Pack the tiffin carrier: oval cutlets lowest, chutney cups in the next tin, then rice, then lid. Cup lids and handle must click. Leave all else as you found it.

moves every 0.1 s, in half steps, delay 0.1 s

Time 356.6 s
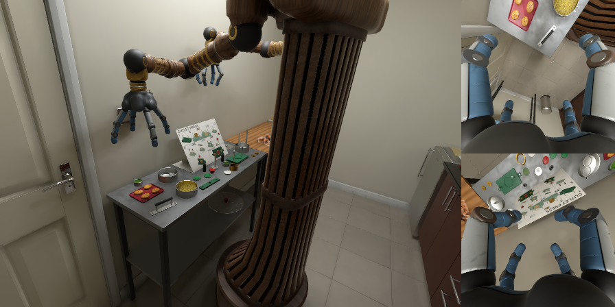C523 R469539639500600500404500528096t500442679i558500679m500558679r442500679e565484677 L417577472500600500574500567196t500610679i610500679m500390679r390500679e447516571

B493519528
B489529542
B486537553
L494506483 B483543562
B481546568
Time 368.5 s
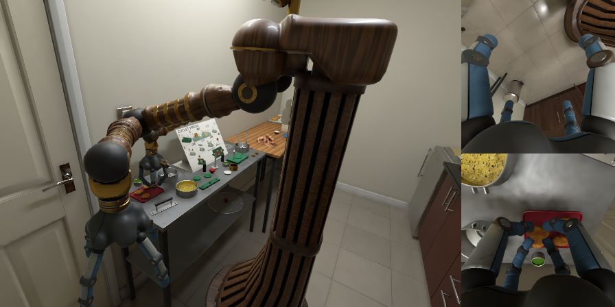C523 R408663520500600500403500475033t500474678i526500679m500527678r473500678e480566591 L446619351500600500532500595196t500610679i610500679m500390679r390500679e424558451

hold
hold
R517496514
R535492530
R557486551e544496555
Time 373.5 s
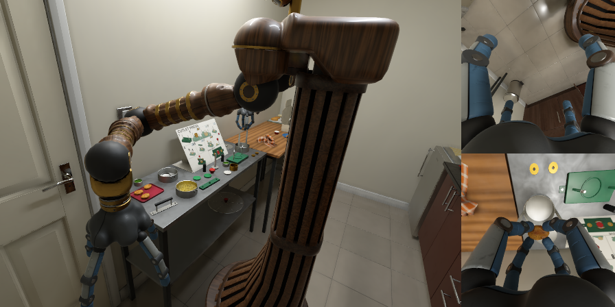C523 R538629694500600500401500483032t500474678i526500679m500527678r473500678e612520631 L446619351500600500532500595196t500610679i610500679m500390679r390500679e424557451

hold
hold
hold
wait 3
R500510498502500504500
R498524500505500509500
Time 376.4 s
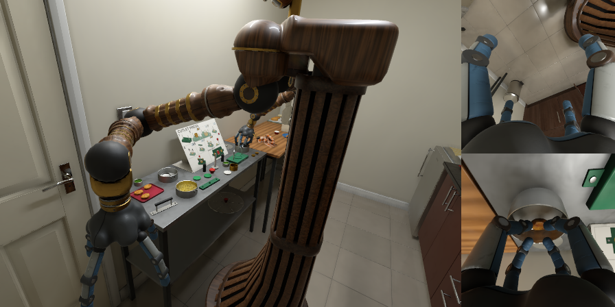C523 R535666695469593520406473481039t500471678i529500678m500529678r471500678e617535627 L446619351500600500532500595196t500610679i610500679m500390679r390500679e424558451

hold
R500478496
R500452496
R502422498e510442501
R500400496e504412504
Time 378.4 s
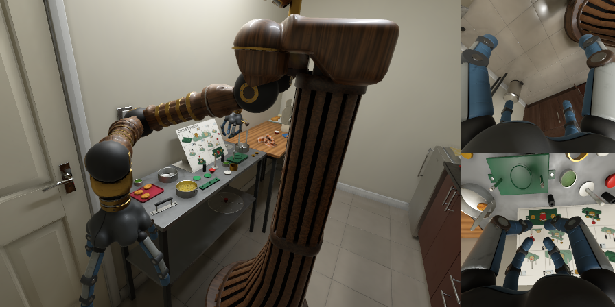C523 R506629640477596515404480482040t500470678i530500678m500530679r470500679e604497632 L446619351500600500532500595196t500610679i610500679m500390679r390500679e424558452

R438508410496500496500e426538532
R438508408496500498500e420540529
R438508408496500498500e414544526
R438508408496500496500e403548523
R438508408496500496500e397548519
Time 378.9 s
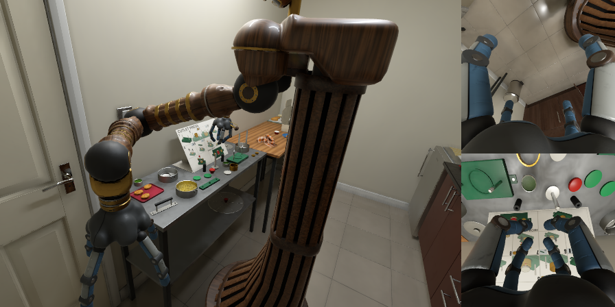C523 R489632616481597512403483483040t500470678i530500678m500530679r470500679e584508640 L446619351500600500532500595196t500610679i610500679m500390679r390500679e424558452

R438508410498498496500e396546514
R440508411498498496500e389548505
R440508409496500496500e387544499
R438508408e388542493
R438508410498500498500e385540485
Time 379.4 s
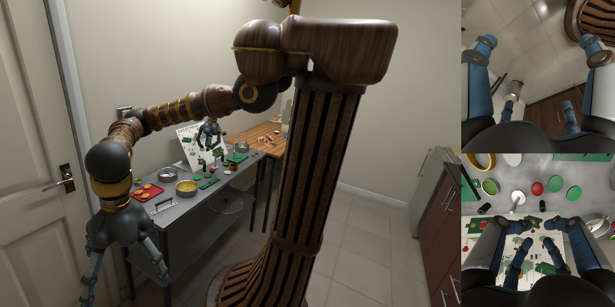C523 R471635591485598510402487483040t500470678i530500678m500530679r470500679e555521643 L446619351500600500532500595196t500610679i610500679m500390679r390500679e424558452

R438508410496500496500e386542477
R438508408e385538469
R440510409496500498500
R438508410496500498500
R439508413496500496500e397534450
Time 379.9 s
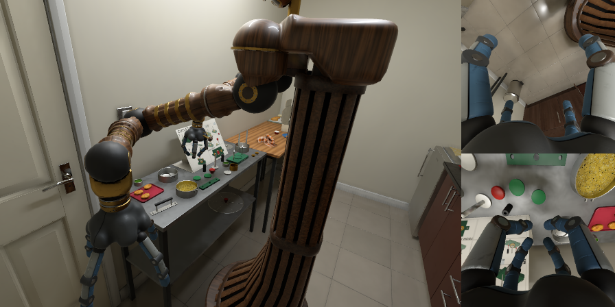C523 R453638566489599507402490484040t500470678i530500678m500530679r470500679e524532636 L446619351500600500532500595196t500610679i610500679m500390679r390500679e424558451

R438508412e398528444
R436508412498498498500e404526441
R433508414496498498500e411528435
R431508418496500498500e417526432
R431508420496500498500e422524429
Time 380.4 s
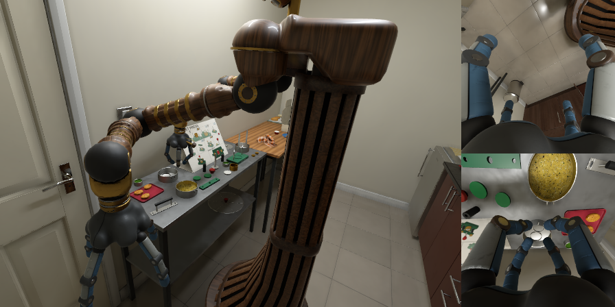C523 R433641539494600504402495484040t500470678i530500678m500530679r470500679e492541616 L446619351500600500532500595196t500610679i610500679m500390679r390500679e424558451

R428508421496500498500e424520425
R428508423e430518424
R426508425498500498500e435520418
R424510427496500498500e439518415
R428514429496500500500e445518415
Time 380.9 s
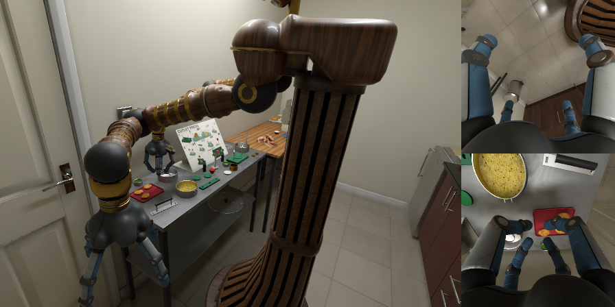C523 R412644517498600502401499484040t500470678i530500678m500530679r470500679e472546593 L446619351500600500532500595196t500610679i610500679m500390679r390500679e424558451

R444532443496500500500e460526425
R462548461498500500500
R480544484
R496532498498500502500
R501516506
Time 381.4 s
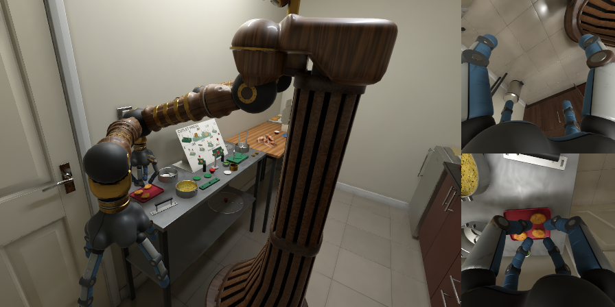C523 R400653504501600501401501484040t500470678i530500678m500530679r470500679e466551579 L446619351500600500532500595196t500610679i610500679m500390679r390500679e424558451

R504504504
hold
hold
hold
hold
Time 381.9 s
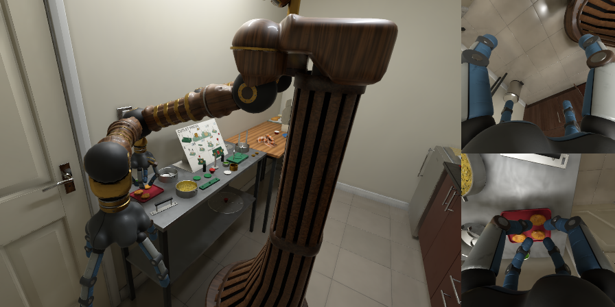C523 R400655505500600500401500484040t500470678i530500678m500530679r470500679e467553579 L446619351500600500532500595196t500610679i610500679m500390679r390500679e424558451

R504498504
R506498505
hold
hold
hold
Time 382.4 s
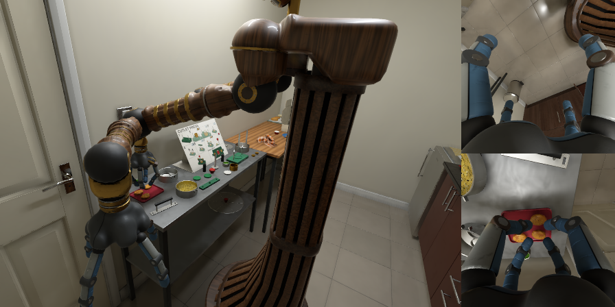C523 R400655505500600500401500484040t500470678i530500678m500530679r470500679e467553580 L446619351500600500532500595196t500610679i610500679m500390679r390500679e424558451

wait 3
R504510502500498500500t500498501i502500501m500502500r498500501
R502526502500496500500
R502544500500494500500t500498500r499500500e498520482
R500556500i501500500e499526476
R502552500500496502500e500526480
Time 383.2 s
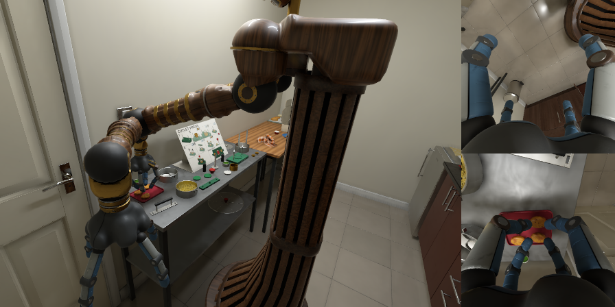C523 R400661505501600500402501481044t500468679i531500679m500532679r469500679e467556578 L446619351500600500532500595196t500610679i610500679m500390679r390500679e424558451

R504540502e502524484
R502526502
R502516500
R502510502
R500506504
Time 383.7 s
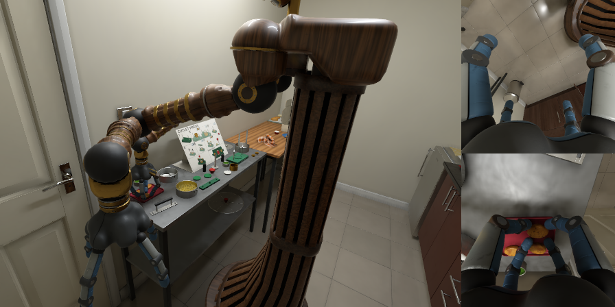C523 R400672505500600500402500480044t500468679i532500679m500532679r469500679e468561575 L446619351500600500532500595196t500610679i610500679m500390679r390500679e424558451

R498504504500500500500
R500504504
R502502502
hold
hold
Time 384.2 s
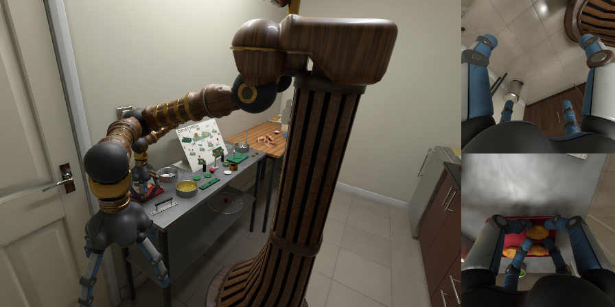C523 R399673506500600500402500480044t500468679i532500679m500532679r469500679e468562574 L446619351500600500532500595196t500610679i610500679m500390679r390500679e424558451

Rt500504500i495500500m500495500r505500500
hold
Rt500504500i495500500m500495500
Rt500502499i496500498m500497498r503500498
Rt500502499i496500498m500497498r504500498
Rm500497499
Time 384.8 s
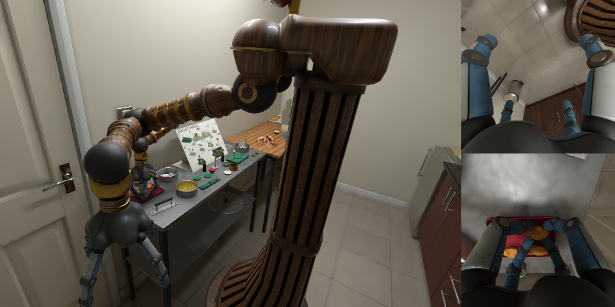C523 R399673506500600500402500480036t500472679i528500679m500527679r473500679e468562574 L446619351500600500532500595196t500610679i610500679m500390679r390500679e424558451

hold
hold
R502490500
R502478500
R502460502
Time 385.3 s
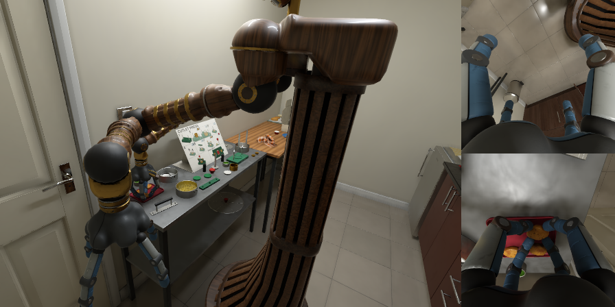C523 R399673506500600500402500480034t500472678i527500678m500526678r474500678e468562574 L446619351500600500532500595196t500610679i610500679m500390679r390500679e424558451

R504448502e493472511
R502456502
R502472500
R504486500
hold
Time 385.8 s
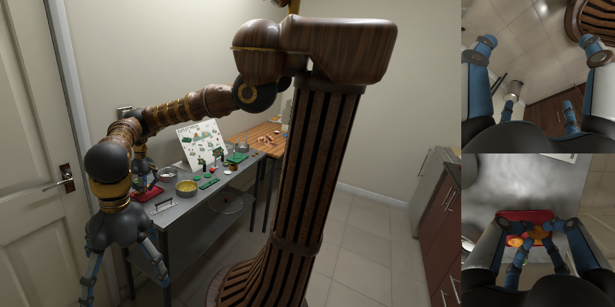C523 R399663506500600500402500480034t500472678i527500678m500526678r474500678e467556578 L446619351500600500532500595196t500610679i610500679m500390679r390500679e424558451

hold
R515496514
R533492528
R553486548e530492558
R569482564e542488575
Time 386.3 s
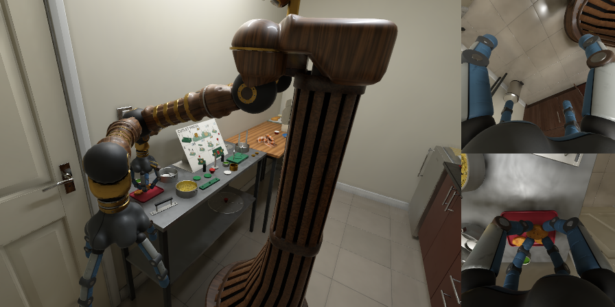C523 R402661509500600500402500480034t500472678i527500678m500526678r474500678e469556582 L446619351500600500532500595196t500610679i610500679m500390679r390500679e424558451

R576482573e551490580
R578482575500502498500e555486579
R576482575e558482575
R576482575e562482572
R574480577e569482570
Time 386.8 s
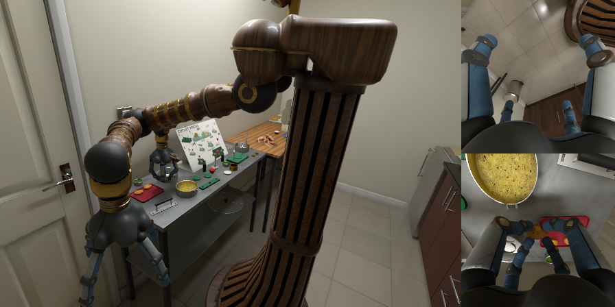C523 R422657528499600500402499480034t500472678i527500678m500526678r474500678e484551605 L446619351500600500532500595196t500610679i610500679m500390679r390500679e424558451

R572482577e569482564
R572482579e571474562
R569482580e574470559
R567482580e576472553
R567482582500502498500e581470549
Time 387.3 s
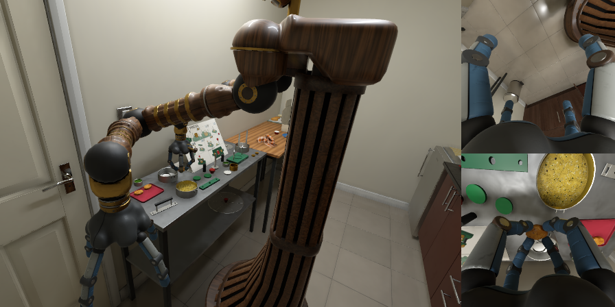C523 R442652550499600500402499480034t500472678i527500678m500526678r474500678e505545624 L446619351500600500532500595196t500610679i610500679m500390679r390500679e424558451

R565482582e583468546
R563482582e584468540
R563480582e586464536
R563480584e587464530
R563482582e588460526
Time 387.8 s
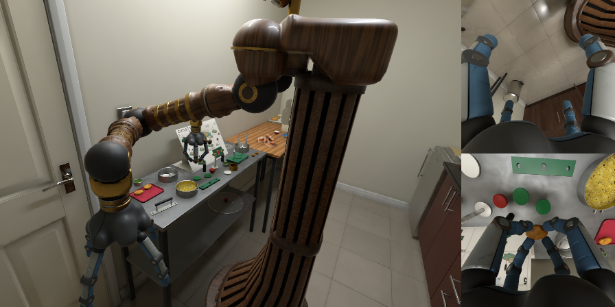C523 R459647573500600500402500481034t500472678i527500678m500526678r474500678e531535637 L446619351500600500532500595196t500610679i610500679m500390679r390500679e424558451

R563482582e586460520
R563480582e585460514
R563480582e585458510
R563482580500502500500e582462503
R563482580e578460501
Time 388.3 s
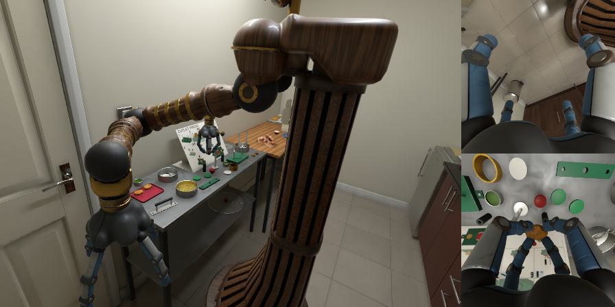C523 R477642596500600500402500481034t500472678i527500678m500526678r474500678e558523643 L446619351500600500532500595196t500610679i610500679m500390679r390500679e424557451

R561480581
R561480581502500498500
R561480581
R563482582e564464487
R563480580500502500500
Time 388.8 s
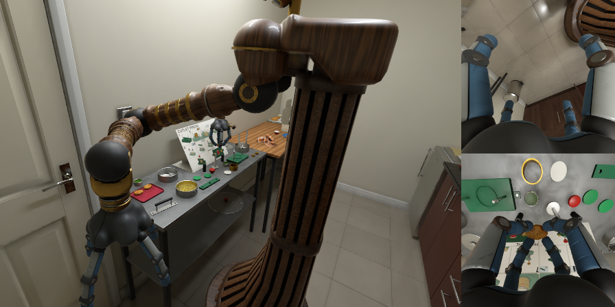C523 R494637620500600500402500482034t500472678i527500678m500526678r474500678e581513641 L446619351500600500532500595196t500610679i610500679m500390679r390500679e424558451

R561480579
R561482581
R559480583e544476483
R557480583e536476484
R557480585502502498500
